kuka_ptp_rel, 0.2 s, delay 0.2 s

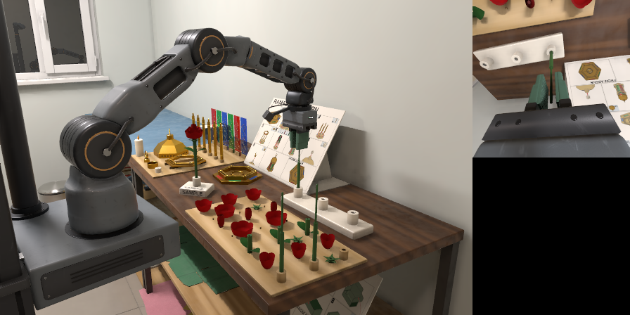R joints 0 49 62 0 68 7, 649 -1 192, 1 0 -100, 12 99 0, 16. Torso joints 586. Base. Camera -167 -760 476, 58 76 -28, 79 -61 -2

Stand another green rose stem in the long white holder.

PTP_REL {A1 0.20, A2 -1.78, A3 -2.51, A4 0.01, A5 4.29, A6 -0.22}
